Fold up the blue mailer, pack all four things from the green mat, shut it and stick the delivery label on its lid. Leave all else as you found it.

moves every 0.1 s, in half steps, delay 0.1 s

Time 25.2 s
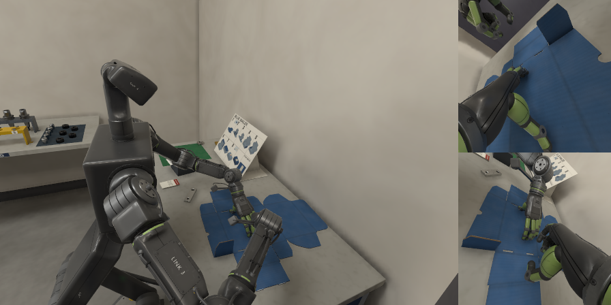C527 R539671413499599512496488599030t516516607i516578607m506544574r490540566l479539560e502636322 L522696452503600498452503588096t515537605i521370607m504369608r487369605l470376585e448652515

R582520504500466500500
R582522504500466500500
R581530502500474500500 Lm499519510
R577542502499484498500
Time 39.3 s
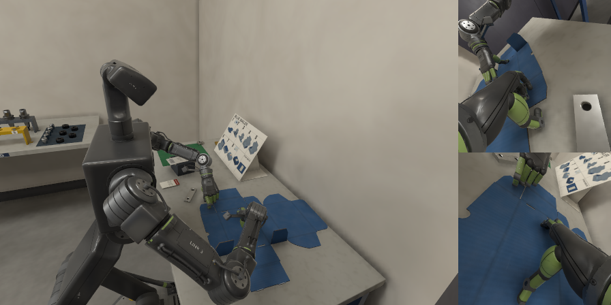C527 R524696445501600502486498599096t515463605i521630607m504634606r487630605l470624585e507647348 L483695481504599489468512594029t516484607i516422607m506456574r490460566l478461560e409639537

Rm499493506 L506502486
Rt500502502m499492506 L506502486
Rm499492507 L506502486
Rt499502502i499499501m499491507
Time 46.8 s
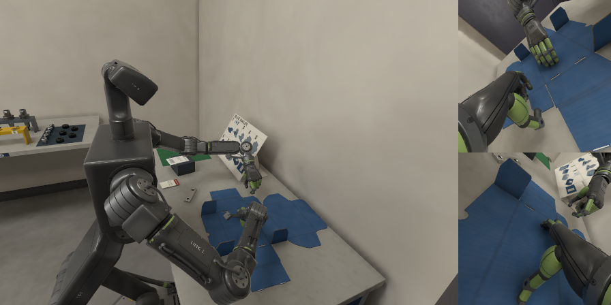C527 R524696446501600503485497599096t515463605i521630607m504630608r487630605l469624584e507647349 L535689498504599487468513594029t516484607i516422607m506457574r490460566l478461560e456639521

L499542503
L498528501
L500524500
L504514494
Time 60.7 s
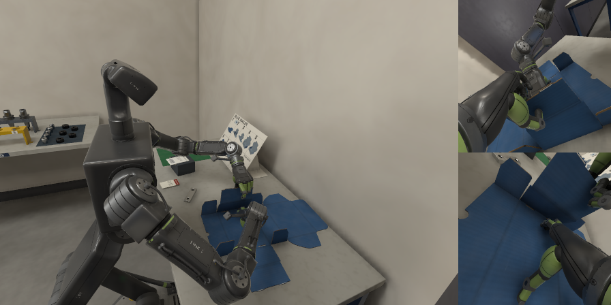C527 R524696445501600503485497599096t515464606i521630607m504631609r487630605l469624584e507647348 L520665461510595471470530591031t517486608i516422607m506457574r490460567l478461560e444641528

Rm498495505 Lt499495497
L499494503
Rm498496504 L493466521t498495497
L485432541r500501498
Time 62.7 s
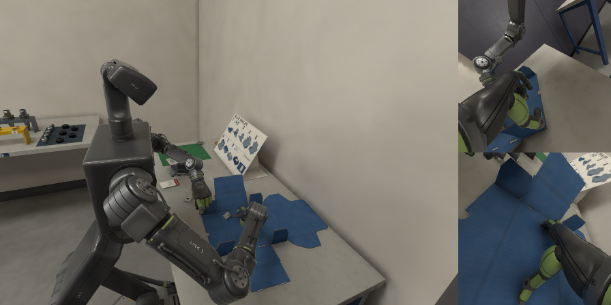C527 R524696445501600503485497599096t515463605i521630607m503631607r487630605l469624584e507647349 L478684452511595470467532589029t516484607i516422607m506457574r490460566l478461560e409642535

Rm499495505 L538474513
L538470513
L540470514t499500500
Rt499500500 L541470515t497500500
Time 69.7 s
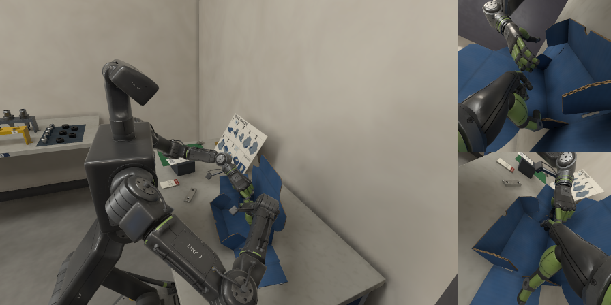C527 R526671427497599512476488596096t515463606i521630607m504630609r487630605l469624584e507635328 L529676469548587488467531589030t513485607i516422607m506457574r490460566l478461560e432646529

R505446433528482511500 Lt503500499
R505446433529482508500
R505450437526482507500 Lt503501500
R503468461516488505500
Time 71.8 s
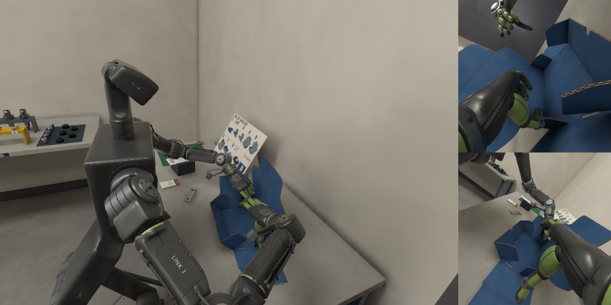C527 R527657410485593535462462585096t547485616i522634604m504636608r487632604l469624584e500632317 L529676469548587488467531589029t516484607i516422607m506457574r490460566l478461560e432646529

Rt530602465i504507494m500517493r496511494l492499500
Rt488589459i503505495m500510495r497507497l493499501 Lt500502500
Rt473553476l496499500
Rt477521493m500501500r499502499
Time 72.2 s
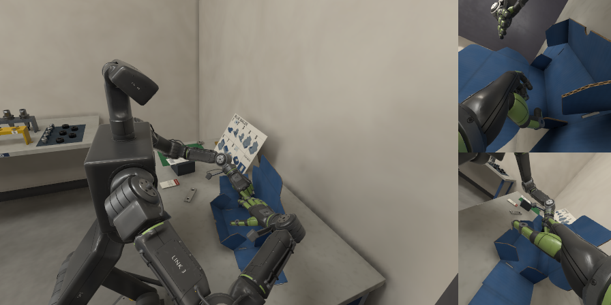C527 R527657410485593535463462585037t570596574i527643597m504652602r483643599l461624585e500632317 L529676469548587488467531589029t516484607i516422607m506457574r490460566l478461560e432646529

Rt487507500m500501500r499502498 Lt500501500
Rt492504500
R500504500499500507500
R500518500499502521500
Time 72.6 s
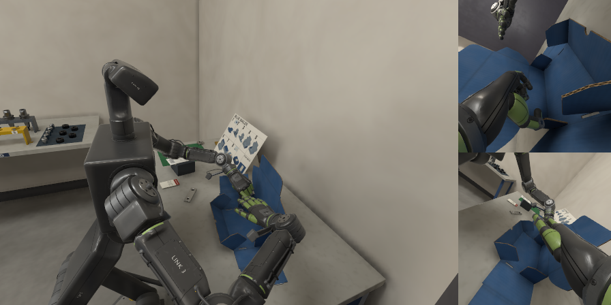C527 R527657410484593534463462585031t557603574i527644596m504654602r482645598l461623585e500632317 L529676469548587488467531589030t516484607i516422607m506457574r490460566l478461560e432646529

R498528501501504529500
R498532501500504531500t501500500 Lt501500500
R498532501498504532500
R498530501501504533500
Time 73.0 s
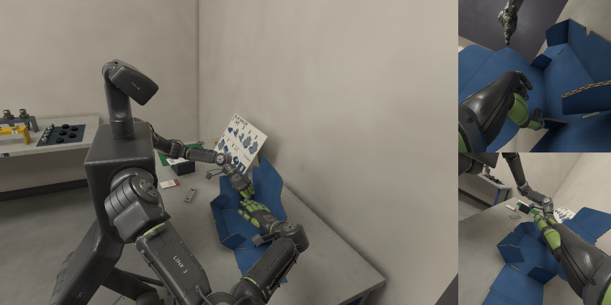C527 R527663410466587535474455585030t557604574i527644596m504654602r482645597l460623585e501637321 L529676469548587488467531589029t516484607i516422607m506457574r490460566l478461560e432646529

R498530501500504531500t497501500
R500532500500502531500t496501500
R501534502500502531500t497501500
R500534500498504532500t500500501
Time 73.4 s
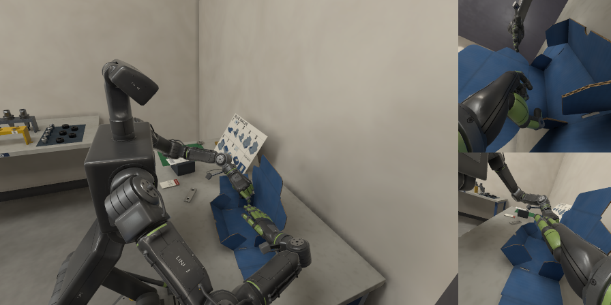C527 R526671410444575536489450586030t554604574i527644596m504653602r482645597l460623585e501642326 L529676469548587488467531589029t516484607i516422607m506457574r490460566l478461560e432646529

R500538500498504528500t502499500e505516524
R503548501499502521500
R503548501500502513500t501500500
R498534501
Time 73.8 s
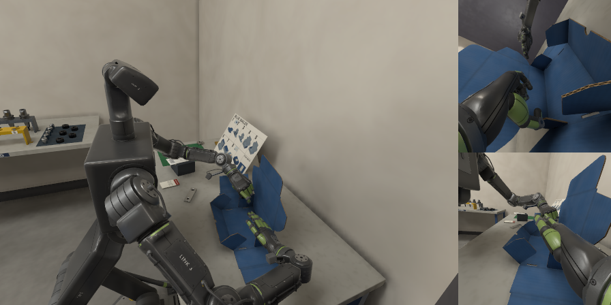C527 R526679410433565537498449586030t556604574i527644596m504653602r482645597l460623585e501646332 L529676469548587488467531589029t516484607i516422607m506457574r490460566l478461560e432646529

R496522500
R495518498 Lt501500500
R496518497
R497518499l499499501
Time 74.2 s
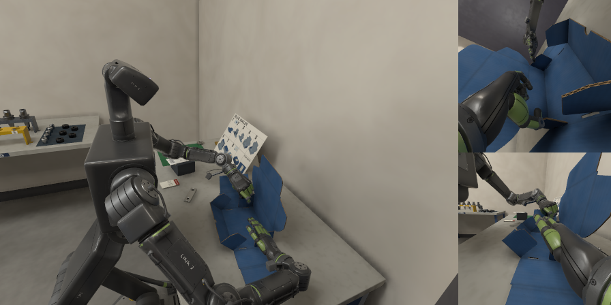C527 R526684410433564538499449586030t556604574i527644596m504653602r482645597l461624584e501648334 L529676469548587488467531589029t516484607i516422607m506457574r490460566l478461560e432646529

R496516500l498499502
R497512499l497499502
Rl497497504
Rl496494506
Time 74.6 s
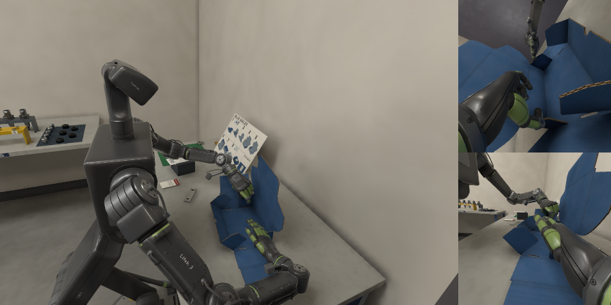C527 R526685411434565539498447585030t556604574i527644596m504653602r482645597l464627581e500648334 L529676469548587487466531589029t517484607i516422607m506457574r490460566l478461560e432646529

Rl496494507 Lt499500500
L500478500
Rl495496505 L500440500
Rl494494506 L489418496498504505500
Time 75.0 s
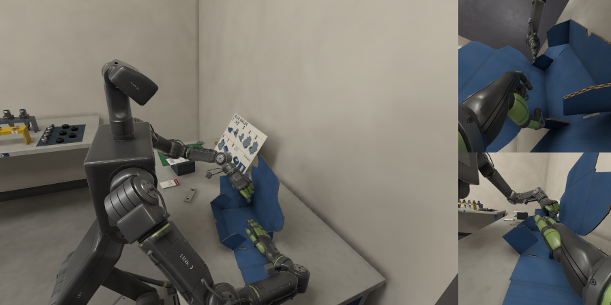C527 R526685411434565539498447585030t556604574i527644596m504653602r482645597l464625582e500648334 L529671469548587487467531589029t516484607i516422607m506457574r490460566l478461560e433645530

L467422492495510516500
Rl493494506 L444448485491512522500
Rl493494505 L427482483492512524500
Rl492494505 L416508479492512524500
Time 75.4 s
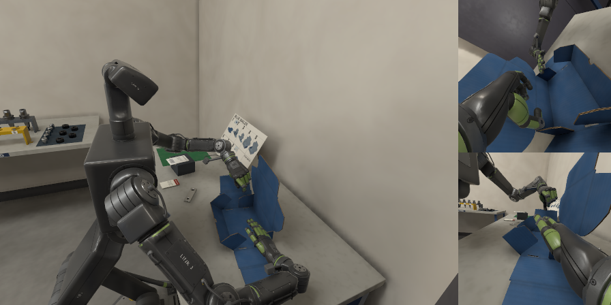C527 R526685411435565539498447585030t556604574i527644596m504653602r482645597l462624584e500648334 L517660466534592480469531590029t516484607i516422607m506457574r490460566l478461560e432639534

Rl492494505 L413518478490512525500
Rl492495505 L413520478490514525500
L413520478492514524500
Rl493494505 L423530480495510521500
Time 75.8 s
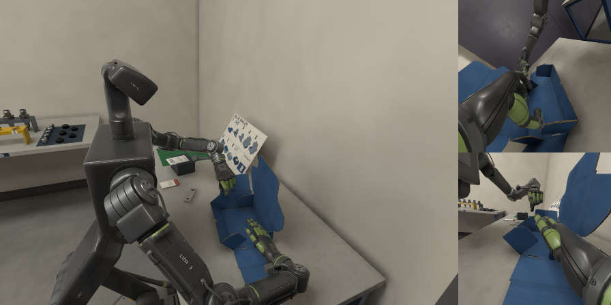C527 R526685411435565539497447584030t556604574i527644596m504653602r482645597l460624584e500648334 L498665462515595472472531591029t516484607i516422607m506457574r490460566l478461560e424639536

Rl493494505 L438550484497506513500
Rl493494505 L469550491498502505500
L511528504e504506496
L541508511
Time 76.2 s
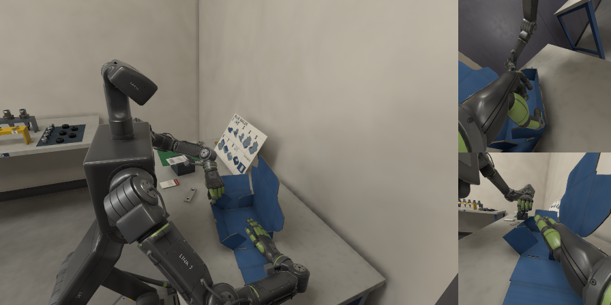C527 R525685411435565539497447584030t556604574i527644596m504653602r482645597l459623585e500648334 L492674460509595470473531591029t516484607i516422607m506457574r490460566l478461560e419640536

L548498512
L548494512
Rl495494505 L548492512500500500500
L549498514
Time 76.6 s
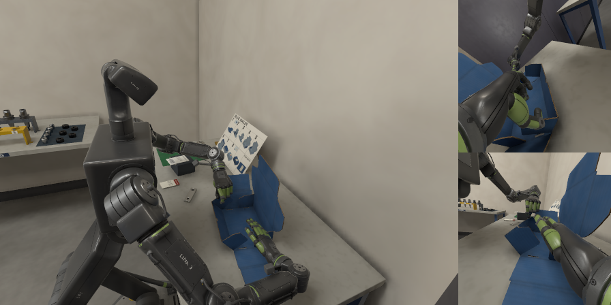C527 R525685411435565539497446584030t556604574i527644596m504653602r482645597l459623585e500648334 L501673463509595470473531591029t517484607i516422607m506457574r490460566l478461560e427642534

L548504512
Rl495494505 L546510513
L546518513
Rl495494505 L534520510t499501500
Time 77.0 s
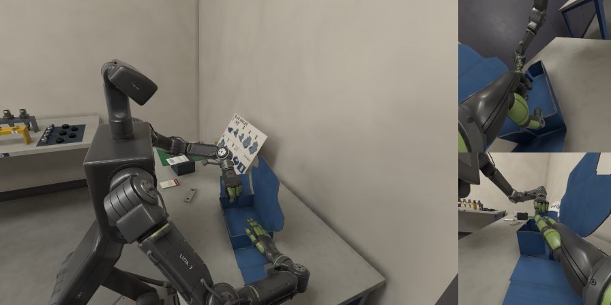C527 R525685411435565539497446584030t556604574i527644596m504653602r482645597l459622586e500648334 L511674465509595470473531591029t517483607i516422607m506457574r490460566l478461560e435643530

Rl495494505 L515516504
L504512503
Rl495495505 Lt498502500
hold
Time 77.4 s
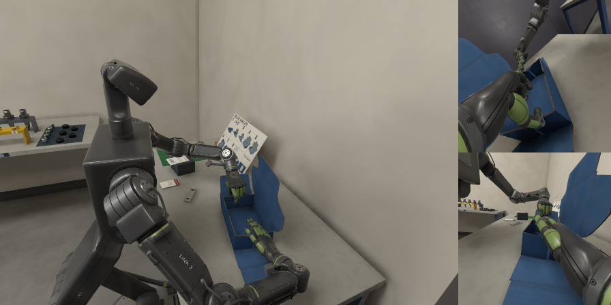C527 R525685411435565539497447584030t556604574i527644596m504653602r482645597l459622585e500648334 L513675466509595471472531591027t517482607i516422607m506457574r490460566l478461560e436644529

Rl496495505 Lt498503500
Rl496496504
R500516500495502503500
R503522501499502494500 Lt497504500
R505524502502502486500
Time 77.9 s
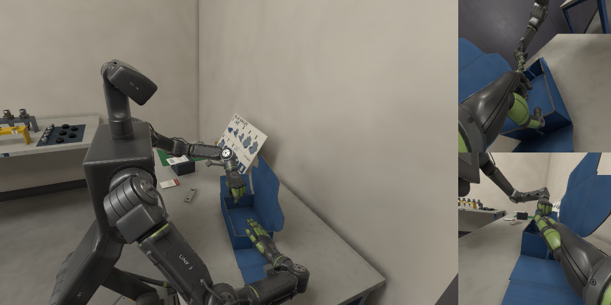C527 R526686411438567541495445583030t556604574i527644596m504653602r482645597l460624584e500649334 L513675466509595471472530591028t517483607i516422607m506457574r490460566l478461560e436643530

R505524502503500483500 Lt497504500
R505524502505500484500 Lt498504500
R506524504505502484500
R506524504505502482500l496495505 Lt498504500
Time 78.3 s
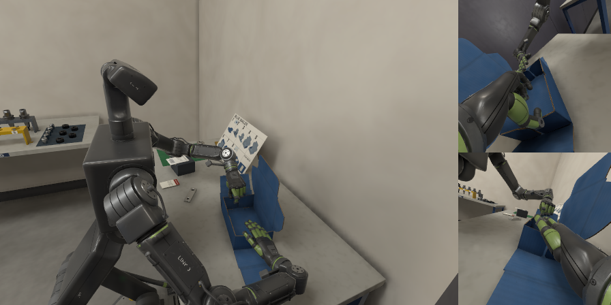C527 R528690412450573546486440579030t556604574i527644596m504653602r482645597l459623585e498650334 L513675466509595471472530591029t516483607i516422607m506457574r490460566l478461560e436643529

R506524504505502482500
R506524504506502481500l497495505e496502496
R506524504506502481500l498495504
R505524502505502482500
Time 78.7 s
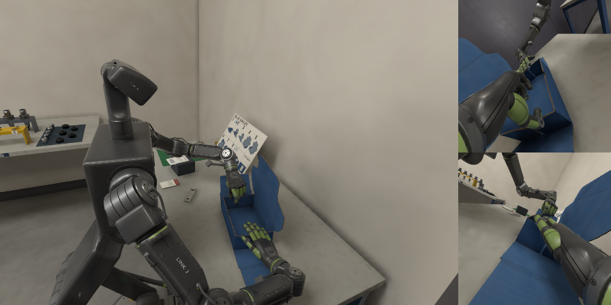C527 R530693413464577552476438574030t556604574i527644596m504653602r482645597l458623585e497651333 L513675466509595471472530591029t515484607i516422607m506457574r490460566l478461560e436644530

R504524503506500481500l499495505 L499512503
R506524504505500479500l499495506 Lt499504499
R504524504505502479500
R501522502504502485500 L499492503497502499500
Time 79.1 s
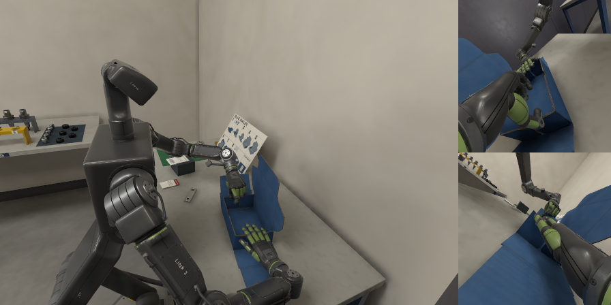C527 R532696414477578558466437570030t556604574i527644596m504653602r482645597l456623584e495653332 L513675466509595471472530591029t516484607i516422607m506457574r490460566l478461560e436644530

R498518501499500494500i500499501l501494507 L500456504496504500500
L502422513495504498500t500501499
Ri500497504l502494506 L503414525495504498500t501498499
R494514496l503494506 L503418538496504500500e510462520
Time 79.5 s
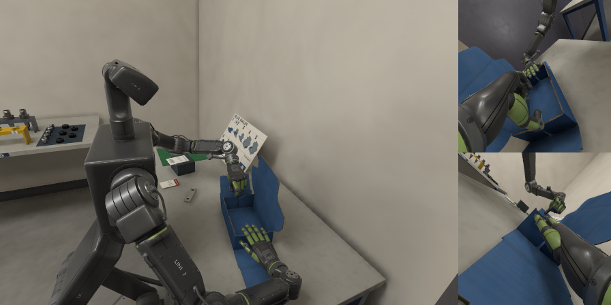C527 R533696414480577560463437569031t556604574i527646594m504653602r482645597l456622585e494653332 L514662469509594468475533591031t515486607i516422607m506457574r490460566l478461560e438639532

Ri500497504l503494506 L506424548497504499500
Ri500495505l503495506 L505442542497502499500
Ri500495506l504494507 L501472520
Ri501495506l504494507
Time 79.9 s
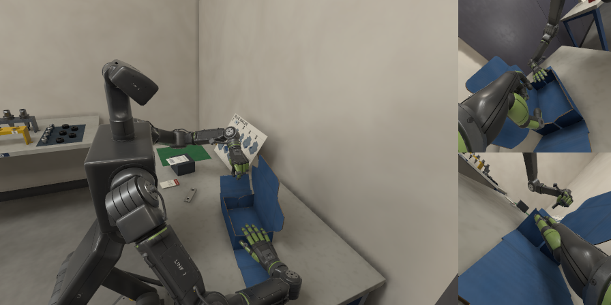C527 R533696414480577560464437569030t556604574i527644596m504653602r482645597l458621587e494653332 L515650477509594466477535591029t515484607i516422607m506457574r490460566l478461560e439634535

Rl505495506
Rl505496505
Ri500496505
Rl504496504
L497498499
Rl502497504
hold
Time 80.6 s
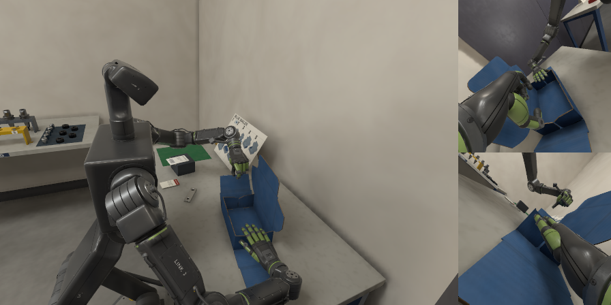C527 R533696414479577560464437569030t556604574i527645595m504653602r482645597l461623585e494653332 L515650476508594466477535591029t515484607i516422607m506457574r490460566l478461560e439634535

L499498498
Ri500495506l501496504
Rl501495505
Ri500494506l501496504 Lt501502504i500497506m500500504r500500501
Ri500494506 Lt504509512i500488514m499497520r500502512l501501504
Ri500494507 Lt499518516i502478516m498476542r498488541l501500525
Ri500494506 Lt499523512i504477510m498445545r496461553l497476545
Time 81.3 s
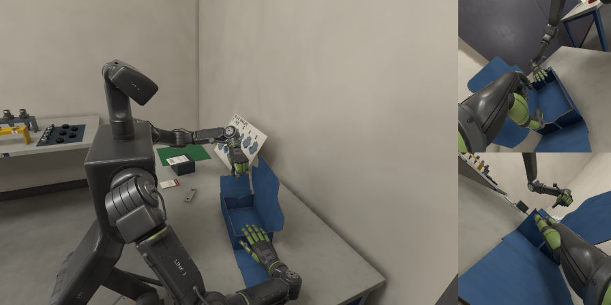C527 R533696414479577560464437569030t556604574i526643597m504653602r482645597l461622585e494653332 L515650476508594466477535591039t518490615i516413618m505457588r490462574l479462563e439634535

Rl501497504 Lt498519505i505487503m499447529r497436540l492442539
Li503496500m500462508r500452516l492438516
Ri501494507 Lt499504499i501499500m500483499r501474501l496462498
Ri501494507 Lm500492499r501488498l500484494
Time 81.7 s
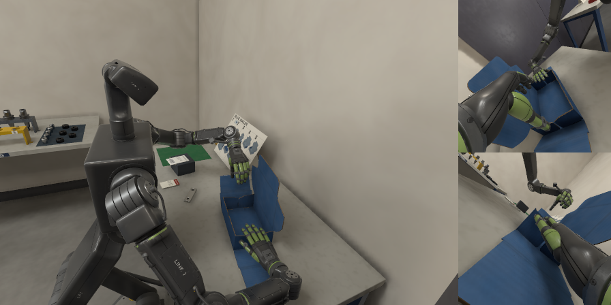C527 R532696414479577560464437569029t556604574i526642598m504653602r482645597l461623585e494653332 L515650476508594466477535591096t516511623i521396625m504399626r487403623l472405607e439634535

Rl501497504 L498498505t499495501i500504500m500506499r500501498l501513504
Ri501495506 L495496534492498497500t500489501i500512501m500512500r500508499l501507503
Ri501495505l501498503 L491494567481496494500t500486501i500514500m500512500r500510499l501510504
Ri501495505l501496505 L488494584476494492500t500487500i500511500m500513500r500512500l500504500
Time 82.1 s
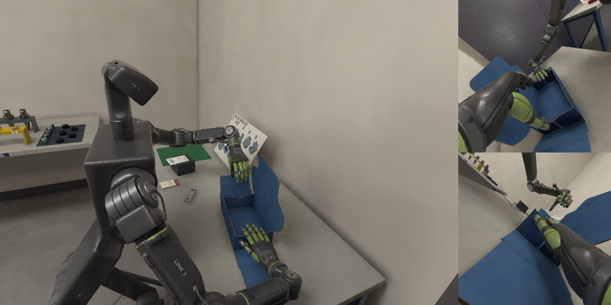C527 R533696414479577560464437569030t556604574i527643597m504653602r482645597l460624584e494653332 L514650481510592463476539589084t515504624i521405626m504404625r488404622l473411609e435634536

Rl500495505 L489494586476492492500t500488500i500510500m500511500r500511500l499503500
L488496584479492493500t500495500i500503500m500502500l499501499
Ri501496505 L487502582479494493500t501483499i500510500m500504500l499498499
Rl501496504 L487514578479494493500t500495500i500502500m500502500l499497498e481504503
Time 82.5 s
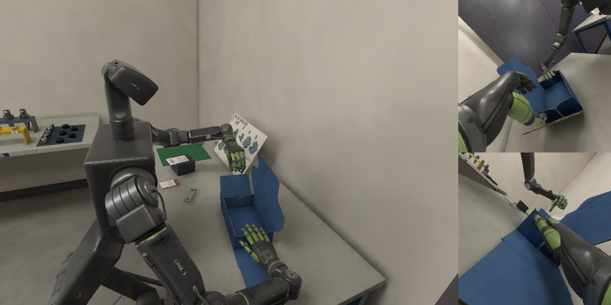C527 R532696414480577560464437569029t556604574i527643597m504653602r482645597l460622585e494653332 L512649499518583448475555579062t515492624i520415625m504414625r488416622l473417611e428635537

L485526574477492494500t501483498i500510499m500508499l499497498
L485542568477492494500t499506500i501498500m500501500l499497498
L486556558479494493500l499497498
Rl501498503 L489568537481496494500l499497498
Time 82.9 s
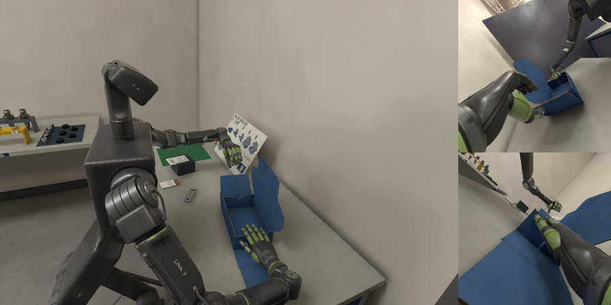C527 R532696414479577560464437569030t556604574i527644596m504653602r482645597l460622586e494653332 L509657516527570434475571565052t515485624i521419625m504418625r488416622l473418611e426639536

L493576517487496495500i500498500l499496498
L500578496l499496498
Ri500493507 L504574476l499496498
L509554451l499497498e504522480
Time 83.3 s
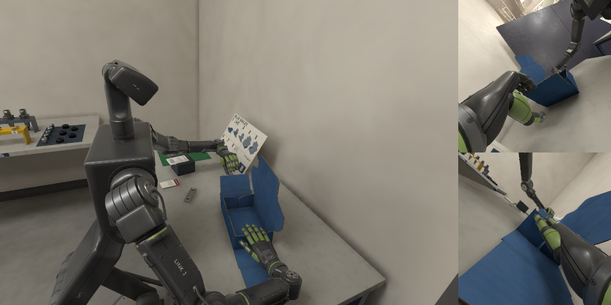C527 R532696414479577560464437569030t556604574i527644596m504653602r482645597l460623585e494653332 L509671518530565430475576560057t515489624i521417625m504417625r488416622l473418611e430645530

Ri500494507 L515528435l499497498e493520486
Ri501494507 L516496438500504500500l499497498e498512492
Ri501494506 L515474448500510500500l499496498
L515464454500512500500l499496498
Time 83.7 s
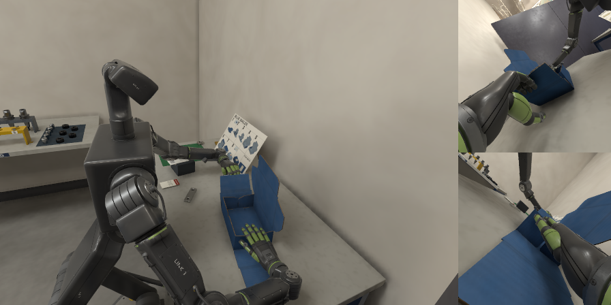C527 R532696414479577560464437569030t556604574i527643597m504653602r482645597l460623585e494653332 L512675505527565429477576561057t515489624i521417625m504417625r488416622l473418611e430648528

L515468454500512500500l499496498
Ri501494506 L515474450500512500500l499496498
Ri501494507l500497503 L516478447500512500500l499496498
L517484445502512499500l499497498
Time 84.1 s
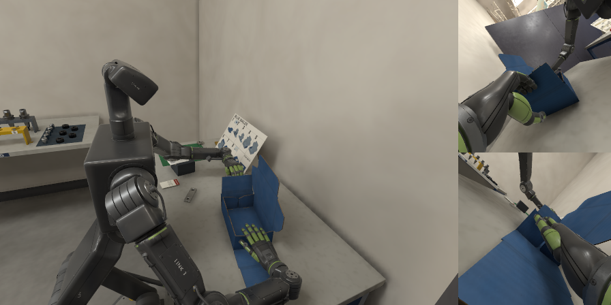C527 R532696414479577560464437569029t556604574i527642598m504653602r482645597l460623585e494653332 L515670496521565427482576563057t515489624i521417625m504417625r488416622l473418611e434648526

Ri501495506 L515486445504510500500l499497498
Ri501495506 L515488448518506505500l499497498e511490504
L512488452529502508500l499496498e504480516
Rl501497503 L509490455533500508500l499496498
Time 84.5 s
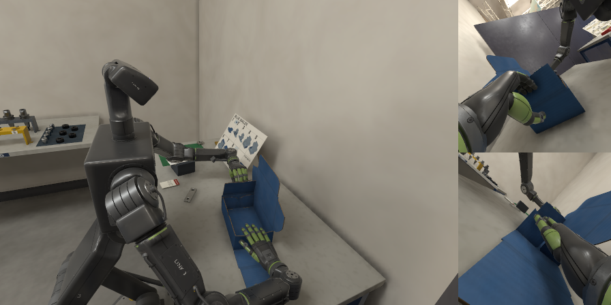C527 R532696414479577560464437569030t556604574i527645596m504653602r482645597l460623585e494653332 L518667485515572432484569570056t515489624i521419625m504417625r488416622l473418611e437647527

L509496455535500507500i500497500l499496498
L508506462535500507500i500496500l499497498
Ri501493508 L507514470535500507500l499497498
L505522475535500507500i500497500l499497498
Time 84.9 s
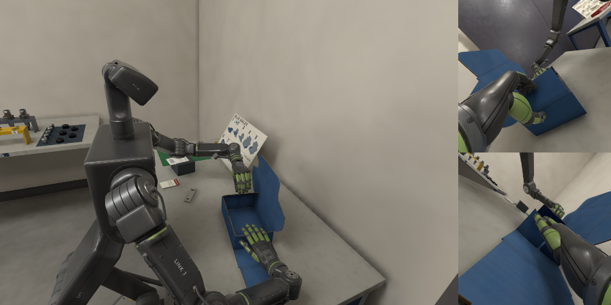C527 R532696414479577560464437569030t556604574i527645595m504653602r482645597l460622586e494653332 L520668477510588453481548585057t515489624i521417625m504418625r488416622l473418611e441643528

Ri500492508l501498503 L505528478535500507500m500499501l499496498
L502534481535500507500i500501500l499496498
L500534487532500506500m500498501l499496498
Ri501494507 L501522493521500505500l499496498
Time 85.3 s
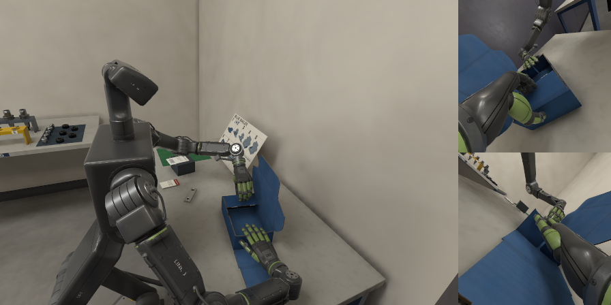C527 R532696414479577560464437569029t556604574i527643597m504653602r482645597l460623585e494653332 L521675474505597477479524595057t515489624i521416625m504418625r488416622l473418611e445640528

Ri501493507 Ll499497498
Ri501494507 Ll499497498
Lm499500501l500497498
L498500501501498497500t500494500i500505500m499500500r500505500l499496498
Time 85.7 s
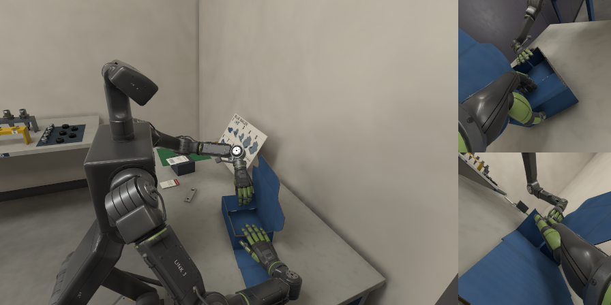C527 R532696414479577560464437569030t556604574i527643597m504653602r482645597l460623585e494653332 L521677474503598483478518596058t515489624i521417625m504416625r488416622l473418611e446640527

L499504503504498494500l499496498
Ri500493508 L498510505505498488500i500505500r500505500l499496498
L499512507505498487500t500496500i499500500r500505500l499496498
Ri500492508 L501510506504498485500t500496500m501500500r500505500l499496498
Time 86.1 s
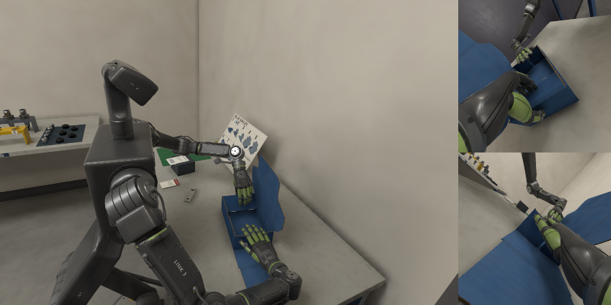C527 R532696414479577560464437569030t556604574i527645596m504653602r482645597l460623585e494653332 L521679474510598485478517596051t515484624i522419625m503416625r488422622l473418611e443641529

Ri500493508 L501512506505498484500i499500500r500505500l499496498
Ri500492508 L499512507506496486500t500497500r500505500l499492498e478500511
Rl502497504 L499510507505496487500t500497500r499500500e480498510
L499506507505498487500t500497500i500501500r500499500
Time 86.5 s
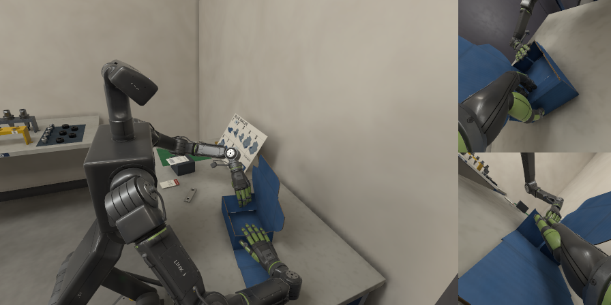C527 R532696414479577560464437569030t556604574i527643597m504653602r482645597l460623585e494653332 L521681475520597488478516596048t515480624i521417625m504416625r488426622l473414610e439641530

L500506509505498487500t500497500
Rl501497503 L502506508503498487500t500497500i500501500
Rl501498503 L501506506503498487500i500501500
Rl501497503 L499506507505498487500t500496499i500504500m500502500r500497500
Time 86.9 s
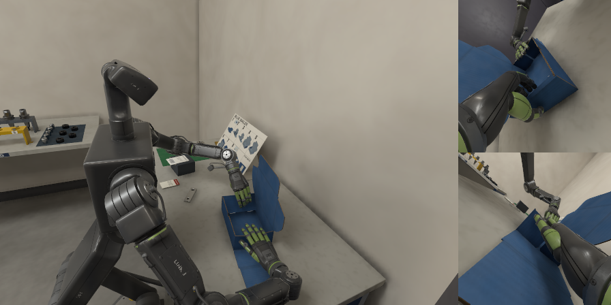C527 R532696414479577560464437569029t556604574i527642598m504653602r482645597l460623585e494653332 L522682477529595491479516596046t515477624i521416625m504416625r488424622l472410609e435642531

L499506507505496487500t500496499i500505500
Rl502497503 L501506506503496487500m500502500r500499500
Rl501497503 L501506506503498487500t500498500i499506500m500502500r500501500
Ri500494507 L499506507503498487500t500498500
